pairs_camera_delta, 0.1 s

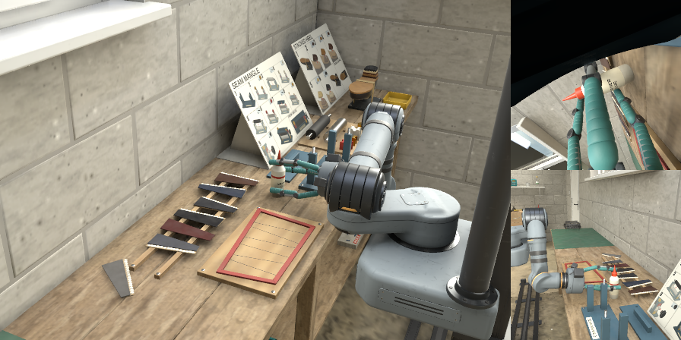R 62 12 1723, -91 -10 40, 23 68 69, 82. Base. Camera 855, 3 -89 -45

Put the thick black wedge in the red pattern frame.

position x=+12 y=-15 z=-13 rotation rx=+0.0 ry=-0.1 rz=+0.0
